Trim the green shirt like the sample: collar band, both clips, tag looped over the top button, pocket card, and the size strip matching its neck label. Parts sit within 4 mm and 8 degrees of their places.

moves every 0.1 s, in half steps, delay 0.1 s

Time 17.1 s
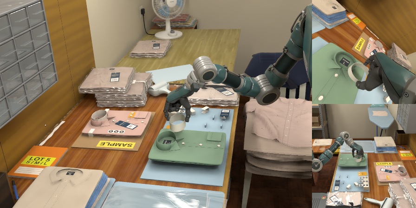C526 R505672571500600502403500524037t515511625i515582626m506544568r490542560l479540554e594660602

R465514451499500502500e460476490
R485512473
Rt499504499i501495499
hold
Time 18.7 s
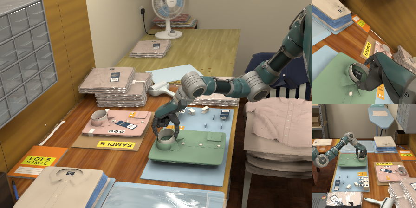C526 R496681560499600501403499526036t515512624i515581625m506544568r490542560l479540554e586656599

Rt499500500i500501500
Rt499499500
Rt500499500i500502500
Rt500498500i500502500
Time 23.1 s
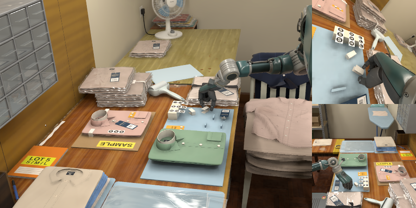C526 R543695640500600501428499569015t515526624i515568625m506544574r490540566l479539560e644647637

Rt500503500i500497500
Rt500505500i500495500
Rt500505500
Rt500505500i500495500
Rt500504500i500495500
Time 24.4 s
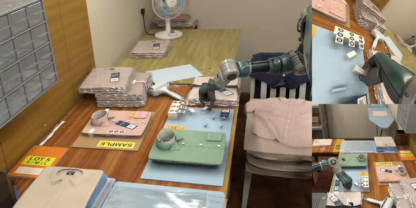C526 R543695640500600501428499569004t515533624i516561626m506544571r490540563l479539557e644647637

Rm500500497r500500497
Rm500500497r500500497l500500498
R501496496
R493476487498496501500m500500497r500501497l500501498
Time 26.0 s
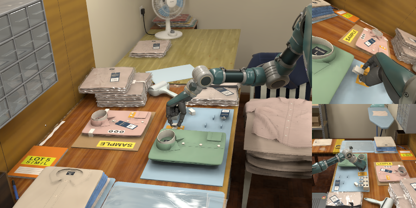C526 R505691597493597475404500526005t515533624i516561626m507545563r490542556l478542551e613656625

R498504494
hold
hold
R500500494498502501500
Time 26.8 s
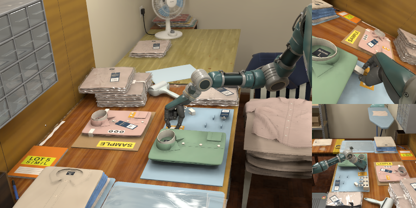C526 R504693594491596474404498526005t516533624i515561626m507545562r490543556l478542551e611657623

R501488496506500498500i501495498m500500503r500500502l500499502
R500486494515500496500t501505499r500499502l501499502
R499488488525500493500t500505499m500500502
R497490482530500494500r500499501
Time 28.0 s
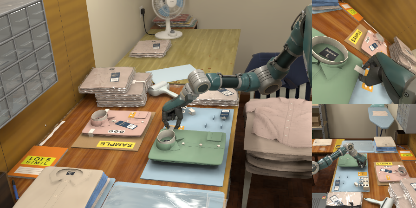C526 R502689589497600499404498526005t516532624i515562625m507543567r490542560l479541554e602657617

Rt500510497i501490497m500501500r500500499l500500499
R503500497t500508498i501491498m500501499
Rt500502500i500497500m500500499
Rt500499500i500501500m500499500r500500501l500500501
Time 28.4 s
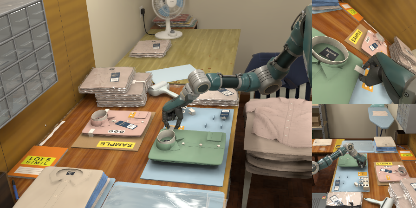C526 R503689588497600499404498526005t515533624i515561625m507544567r490542559l479541554e602657617

Rt501498500i500502500r500500501
Rt501498500i500502500
Rt501497500i500503500
Rt500498500
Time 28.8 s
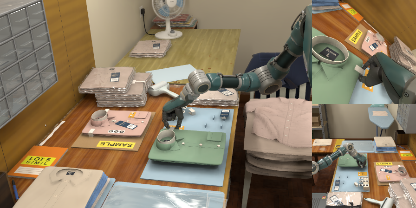C526 R503689588497600499404498526008t516530624i515563626m507543567r490542560l478541555e602657617

Rt499498500m500500502r500500502l500500502
R502498499r500498503l501499503
R504498507501498498500r500498503l501498503
R507496513503496495500m500500502r500499503l500499503
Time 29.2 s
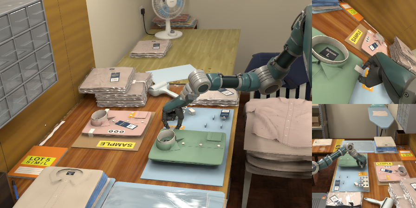C526 R503689589497600499403498526011t516528624i515566626m507543569r490541563l479540557e602657617

R513496511l500500502
R520498505m499500502
R524500498m499500502r500500501
R521500494m500500502
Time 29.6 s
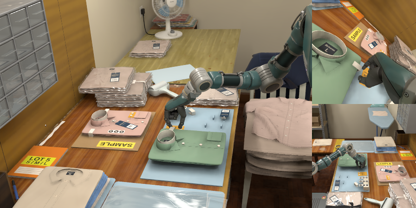C526 R506689591499600500403499525011t515528624i515566626m506543570r490540565l479539559e604657619

R511500493m500500502
R502498491m500500502
R499498488
R498498486m500501502
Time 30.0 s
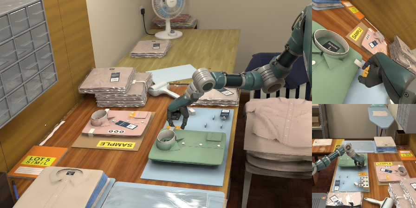C526 R508689590499600500403499525011t515528624i515566626m506543573r490540566l479539559e606657619

R498500486
R499500488
R500498492
hold
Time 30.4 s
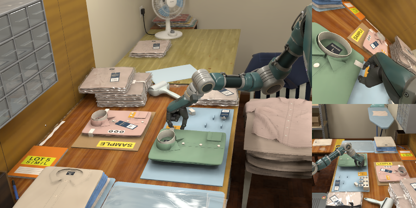C526 R507689587499600500403499525012t515528624i515566626m506544574r490540566l479539559e605658618

R503496503
R504492509
R505486511
R505482511
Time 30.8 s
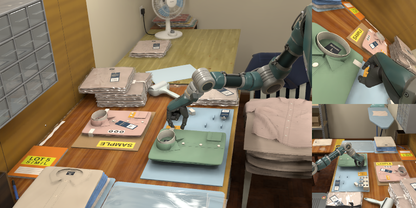C526 R508688589499600500403499524012t515528624i515566626m506544574r490540566l479539559e605657618

hold
R501494502
hold
hold
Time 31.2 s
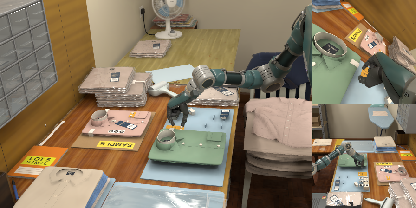C526 R508686590499600500403499525012t515528624i515566626m506544574r490540566l479539559e605657620

R512496515506490498500t500497500i500502500
R523492540510478497500
R536490565512468499500e542460574
R546490583516458500500
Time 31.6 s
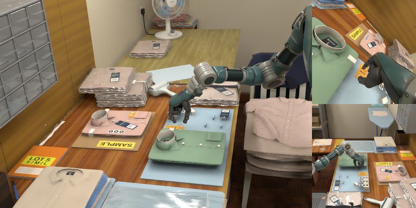C526 R511685596500600505401500514015t515526624i516567626m506544574r490540566l479539559e608655624

R553492592519452501500
R553496594519452501500
R550506590518454504500
R546514583516458504500
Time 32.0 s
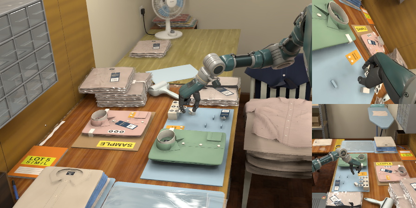C526 R522684617496598518402499480016t515525624i516568626m506544574r490540566l479539559e622641642

R534524559511470503500
R521528532507484502500
R509520510
R502506501502498499500
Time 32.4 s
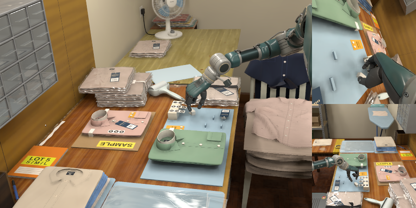C526 R528689628489596524408499461016t515525624i516568626m506544574r490540566l479539559e632631650

hold
R501500498500500500500
hold
R501502498
R502514499500498500500
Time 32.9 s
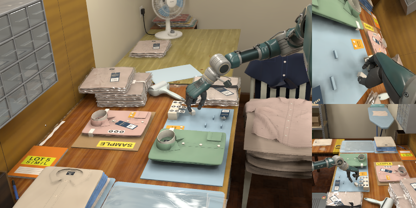C526 R528689628489596524408500461016t515525624i516568626m506544574r490540566l479539559e632630650

R501528502499496498500
R498526507
R494514510500498500500
R498504507
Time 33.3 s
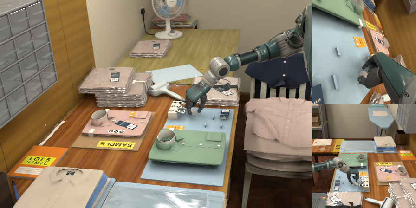C526 R528694629490597524409500459016t515525624i516568626m506544574r490540566l479539559e632632650

R500500500
hold
Rt500504500i500497500
Rt500506500i500495500
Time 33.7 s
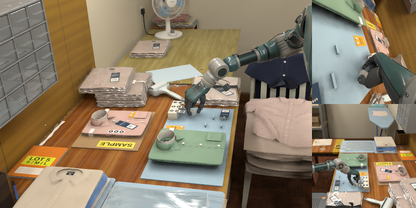C526 R527695630489597523409500459016t515525624i516568626m506544574r490540566l479539559e632632650

Ri500495500
Rt500505500i500494500
Rt500505500i500494500
Ri500494500
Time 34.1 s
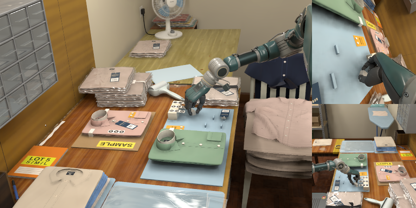C526 R527695630489597523409500459007t515531625i516562626m506544574r490540566l479539559e632632650

Rt500503499i501496499
Rt500508497i501492497m500500497r500501498l500500498
Rt501512496i502488495r500500497
Ri502489496m500500497l501500497
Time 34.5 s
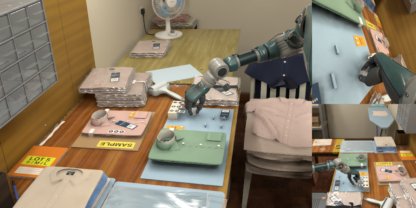C526 R527695630489597523409500459005t515532624i516560626m506544573r490541565l479539559e631632650

Rt501513496i502488496m500500497r500500497
Rm500500497r500500497l501501498
Rm500500497l500500498
R501494498t501512497m500500497r499500497l500500498
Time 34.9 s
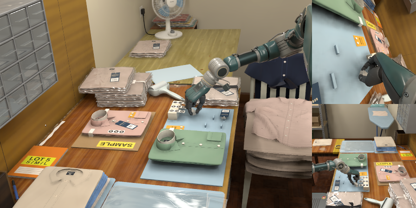C526 R527695630489597523409500459005t515532624i516560625m507544569r491540561l479540556e632632650

R501470498
R498442494m500500497r500501497l500501498
R494416483502504501500
R487404466504510501500m500500497r500501498l500501498
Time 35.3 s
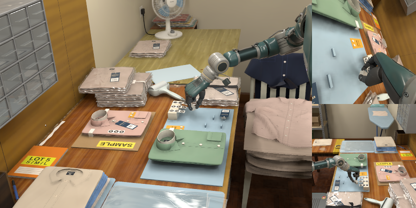C526 R527687629489597524409500459005t515532624i516560625m507544566r490541558l479540553e632629651

R473408437504518501500
R460422409507526502500
R448446389509532504500m500501498r500501499l500501499
R443468378511536503500
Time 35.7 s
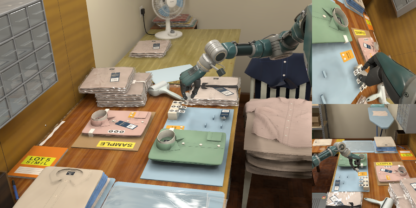C526 R520669615492595529404500474005t515532624i516560625m507544564r490541557l478541552e622633648

R442484373513536503500
R442494373513536503500r499501499
R442504373511536501500e382524374
R442510374513536501500
